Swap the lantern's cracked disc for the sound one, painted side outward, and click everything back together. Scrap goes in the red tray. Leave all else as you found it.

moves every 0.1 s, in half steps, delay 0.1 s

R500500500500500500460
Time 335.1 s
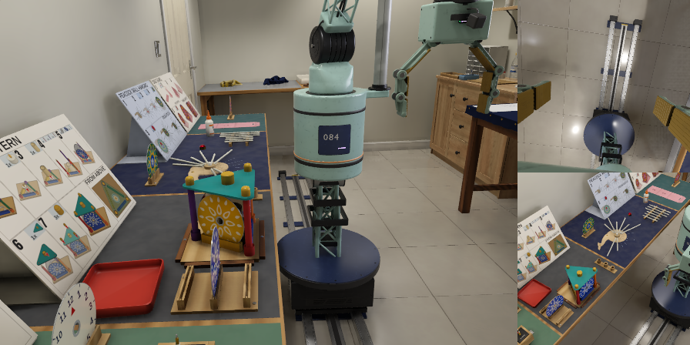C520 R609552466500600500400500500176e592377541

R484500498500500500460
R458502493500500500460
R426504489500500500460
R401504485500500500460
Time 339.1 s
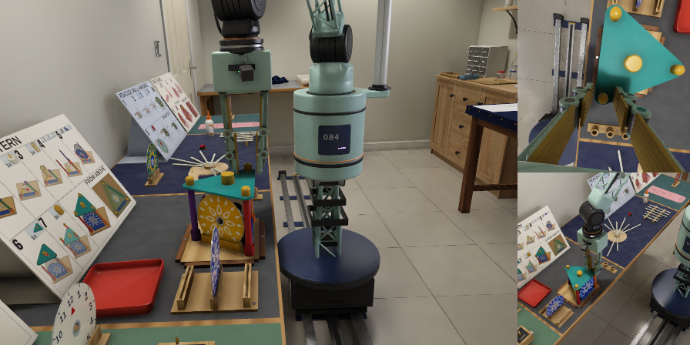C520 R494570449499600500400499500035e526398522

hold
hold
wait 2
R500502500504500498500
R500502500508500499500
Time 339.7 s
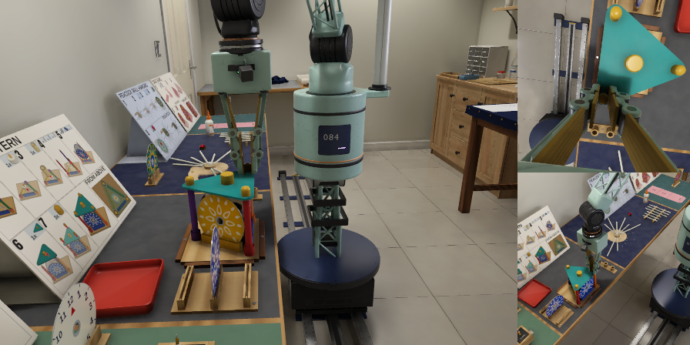C520 R494571449500600500400500499017e526398521

R501500498513500500500
R501500498514500501500
R500500497
R500494500500500500500
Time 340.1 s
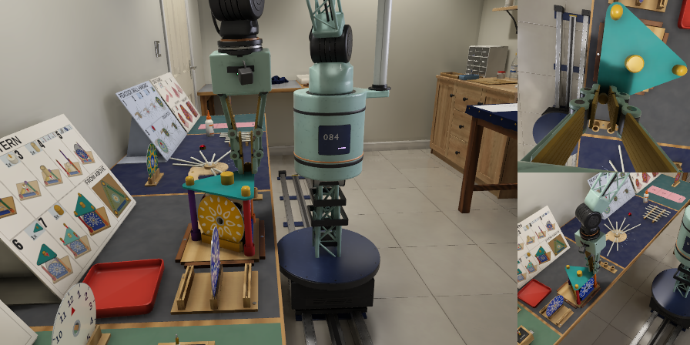C520 R494570449500600507400500499017e526401518

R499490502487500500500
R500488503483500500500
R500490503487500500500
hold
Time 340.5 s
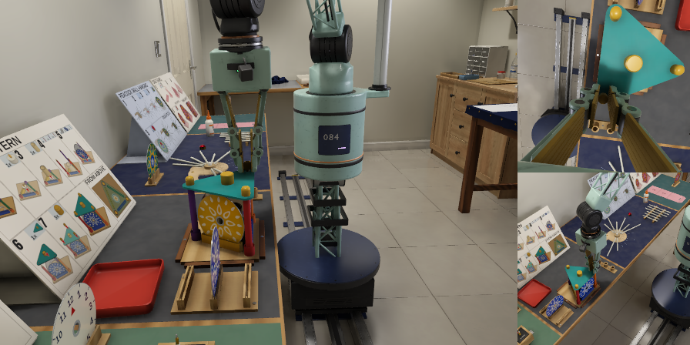C520 R494569449500600502400500500017e526398521

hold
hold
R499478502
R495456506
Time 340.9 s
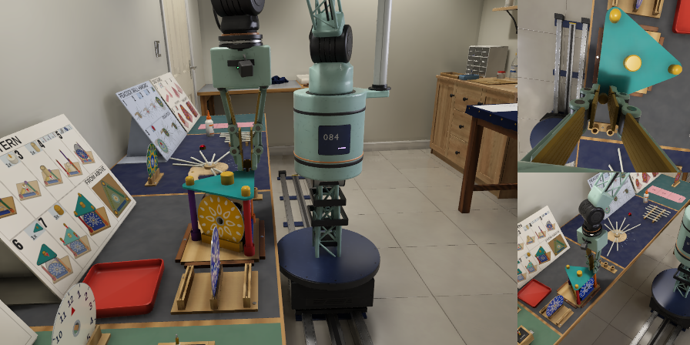C520 R494568449500600500400500499017e526397523

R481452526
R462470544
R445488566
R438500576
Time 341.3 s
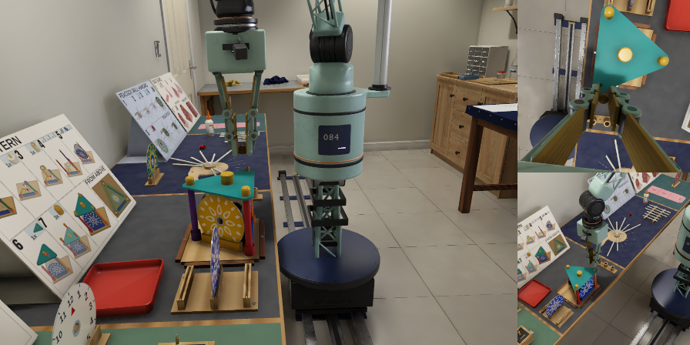C520 R490560454499600500400499499018e526392529

R440520573
R451544558
R471572536
R486596515
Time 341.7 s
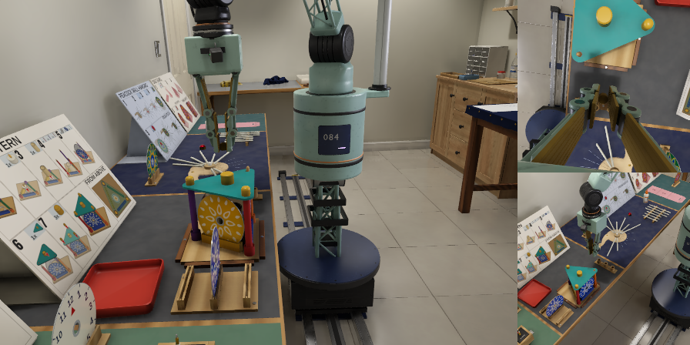C520 R478564468501600499400501500017e517391536

R498608503
R500608500
R501604498
R501600498
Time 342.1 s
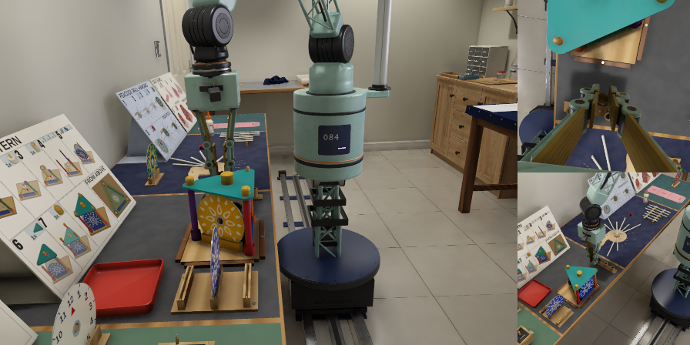C520 R476585470501600501400501500017e510402525

R501580498
R501560498
R501538498
R502526501497500500523
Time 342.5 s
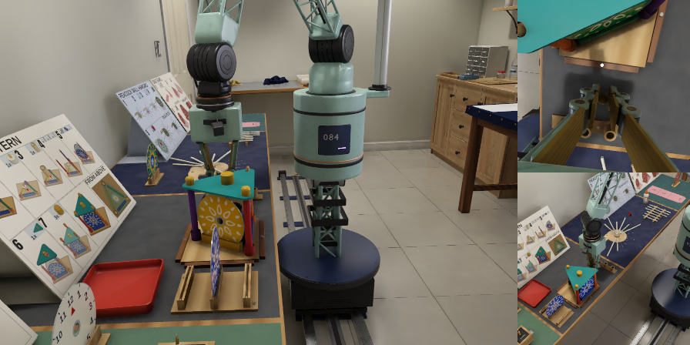C520 R476602470500600501400500499017e505414517

R500512500
R500504500500500500500
hold
hold
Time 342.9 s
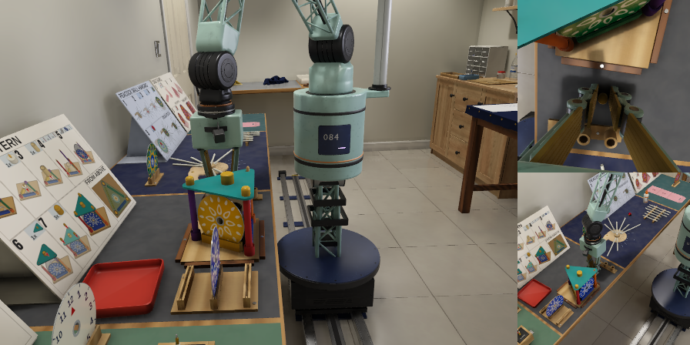C520 R476606470500600500400500500029e504416516

hold
hold
hold
R500476500
R500446500
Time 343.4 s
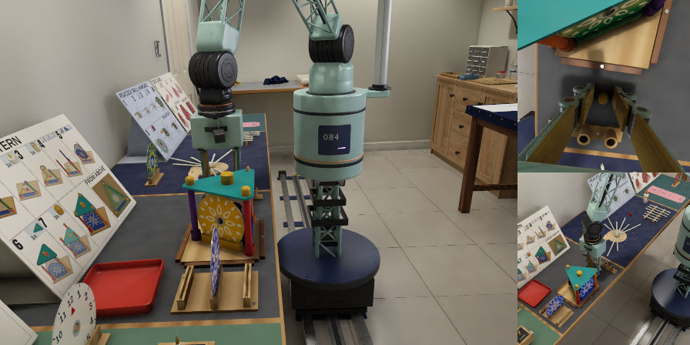C520 R476606470500600500400500499039e504416516

R502412501
R502396501
R500386500
R498386499
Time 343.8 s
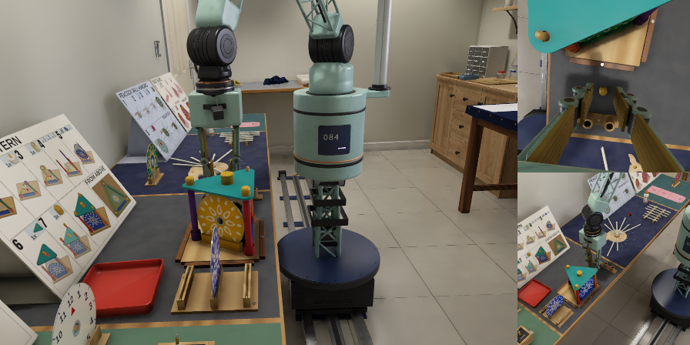C520 R476590470499600499400499499040e509404524

R496390489
R491398476
R479424444
R468456416
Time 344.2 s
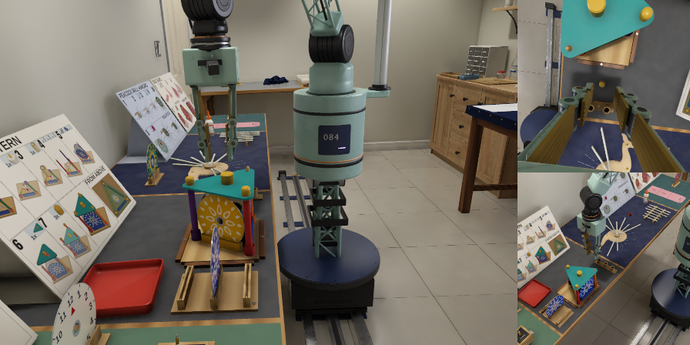C520 R475566468499600499400499499040e516392534

R463484397
R462498394
R464508398
R469518411
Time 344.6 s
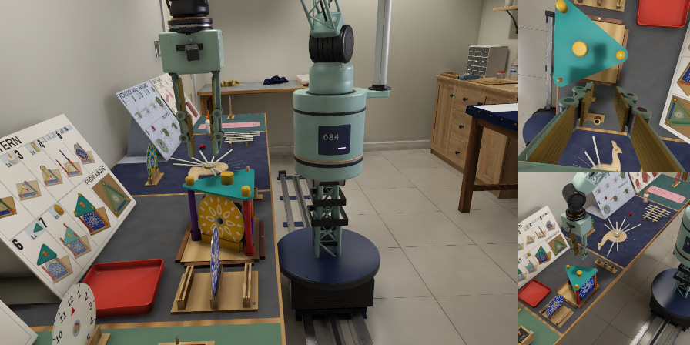C520 R468560449500600501400500500040e514400526

R479536442
R489552469
R494548488
R498532496
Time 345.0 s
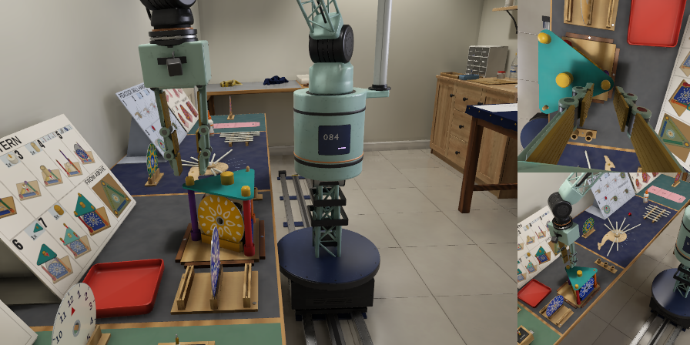C520 R464566436501600502400501499040e510411517

R500514500
hold
R500504500
R500504500500500500460
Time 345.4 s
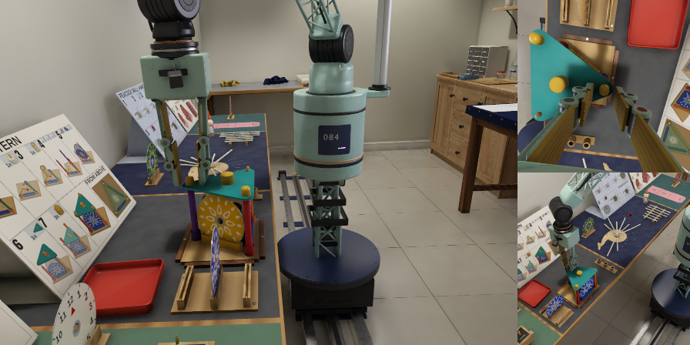C520 R464570435500600500400500499040e509412516

hold
R500504500
hold
hold
